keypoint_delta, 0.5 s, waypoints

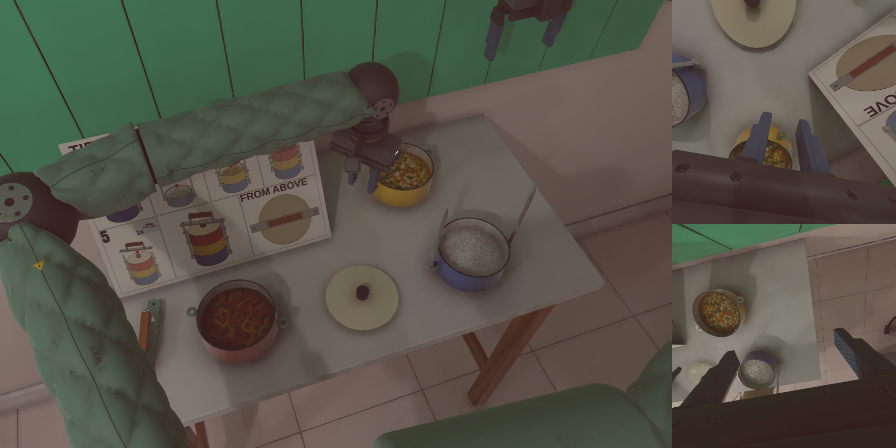R 335 602 834, 0 100 0, 94 0 35, 110. L 57 763 650, -1 100 0, -86 0 50, 30. Camera 918, 1 81 59, 100 -1 0

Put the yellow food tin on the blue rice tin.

R500500500500500500500500500 L632559573511500515488500488
